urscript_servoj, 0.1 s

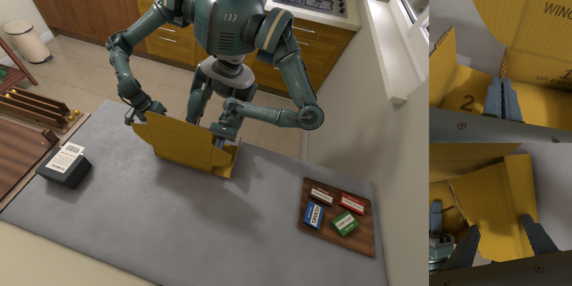R joints 61 26 -68 90 87 -76 42, 453 -1 98, -13 51 -85, 20 -82 -53, 62. L joints 53 52 -104 130 -17 -92 109, 419 222 63, 86 21 -46, 24 -97 0, 2. Torso joints 423. Base. Camera 804 386 762, -51 -24 -83, -52 85 8
servoj([1.0573, 0.4540, -1.1857, 1.5722, 1.5223, -1.3187, 0.7292]) # right
rq_move(112) # right
servoj([0.9316, 0.9114, -1.8145, 2.2632, -0.2983, -1.6103, 1.9052]) # left
rq_move(251) # left
set_torso([0.423])
set_base([0.000, 0.000, 0.0000])

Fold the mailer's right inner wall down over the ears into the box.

servoj([1.0987, 0.4209, -1.2333, 1.5688, 1.4603, -1.3658, 0.7928]) # right
servoj([0.9244, 0.9018, -1.8243, 2.2463, -0.3208, -1.6122, 1.9095]) # left
rq_move(255) # left
set_base([0.000, 0.000, 0.0001])
